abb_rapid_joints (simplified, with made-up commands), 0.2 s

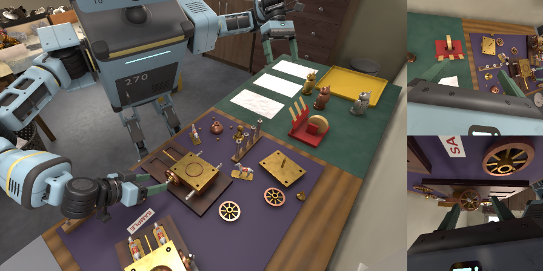R joints 110 51 -93 88 140 -62 78, 526 -164 844, -16 81 -56, -91 -34 -24, 72. L joints 16 83 48 132 -90 80 -140, 439 390 1047, 64 -17 -75, -6 -98 18, 110. Torso joints 340. Base. Camera 929 -213 1399, -62 35 -70, 52 86 -3
T_ROB_R: MoveAbsJ [110.5,51.3,-92.6,88.0,140.4,-61.5,78.2], v10, fine, tool0;
T_ROB_R: g_MoveTo 72.2;
T_ROB_L: MoveAbsJ [15.6,83.3,48.5,131.6,-90.2,80.3,-140.2], v10, fine, tool0;
T_ROB_L: g_MoveTo 110.0;
Set_torso [339.9];
Set_base [0.0,0.0,0.0];

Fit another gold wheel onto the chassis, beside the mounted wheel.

T_ROB_R: MoveAbsJ [111.0,51.0,-93.8,81.6,141.8,-73.0,77.4], v200, fine, tool0;
T_ROB_L: MoveAbsJ [15.6,83.4,48.5,131.6,-90.1,80.3,-140.2], v10, fine, tool0;
Set_base [0.0,-0.2,0.0];
